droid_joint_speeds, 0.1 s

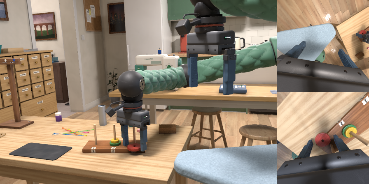R joints 70 43 -67 85 74 -96 14, 892 -309 30, 0 0 -100, 40 -91 0, 70. L joints 93 23 -78 89 -88 103 -114, 824 -11 266, 0 0 -100, 0 -100 0, 110. Torso joints 582. Camera 1224 469 380, -41 -89 -20, -90 43 -5

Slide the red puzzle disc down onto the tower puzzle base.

[0.00, 0.00, 0.00, 0.00, 0.00, 0.00, 0.00, 0.67, 0.00, 0.00, 0.00, 0.00, 0.00, 0.00, 0.00, 0.00, 0.000]
